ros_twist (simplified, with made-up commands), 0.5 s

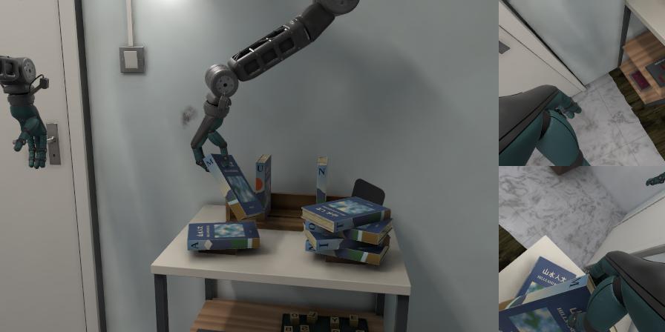R 55 -248 224, 3 -44 -90, 28 87 -41, 21, tips 16 26 124, 22 63 125, 4 63 125, -13 63 121. L 171 241 246, -55 11 -83, -80 23 56, 96, tips 15 12 123, 21 -106 124, 4 -106 125, -13 -107 122. Base. Camera -1154 -115 507, 96 -17 -23, -18 -98 0

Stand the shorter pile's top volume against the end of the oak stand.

right_twist: {linear: {x: 0.031, y: -0.039, z: 0.024}, angular: {x: 0.49, y: -0.65, z: 0.19}}
right_gripper: {position: 0.007}
right_thumb: {thumb_x: 0.000, thumb_y: 0.000, thumb_z: 0.000}
right_index: {index_x: 0.000, index_y: 0.000, index_z: 0.000}
right_middle: {middle_x: 0.000, middle_y: 0.000, middle_z: 0.000}
right_ring: {ring_x: 0.000, ring_y: 0.000, ring_z: 0.000}
left_twist: {linear: {x: 0.000, y: 0.000, z: 0.000}, angular: {x: 0.00, y: 0.00, z: 0.00}}
left_gripper: {position: 0.096}
left_thumb: {thumb_x: 0.000, thumb_y: 0.000, thumb_z: 0.000}
left_index: {index_x: 0.000, index_y: 0.000, index_z: 0.000}
left_middle: {middle_x: 0.000, middle_y: 0.000, middle_z: 0.000}
left_ring: {ring_x: 0.000, ring_y: 0.000, ring_z: 0.000}
cmd_vel: {linear: {x: 0.000, y: 0.000}, angular: {z: 0.000}}
